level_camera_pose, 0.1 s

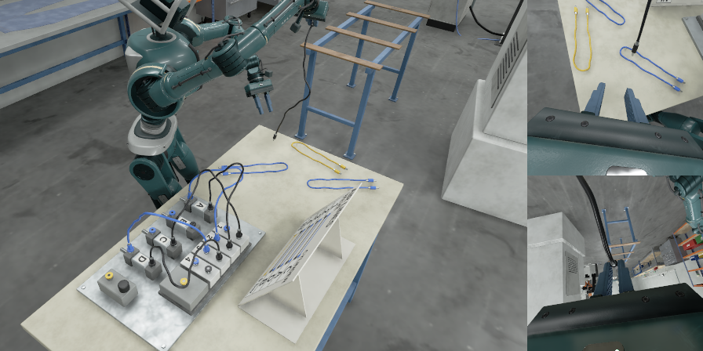R 201 481 1355, 27 67 69, -93 0 36, 11. L 65 885 1421, 35 75 -57, -85 -1 -53, 35. Base. Camera 1038, 4 66 75, 100 -6 0
R550620589527567569407500536011 L516721605535575443415499447035 B500500500

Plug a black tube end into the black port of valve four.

R550623593527567569407500536000 L516722607536575444416499445035
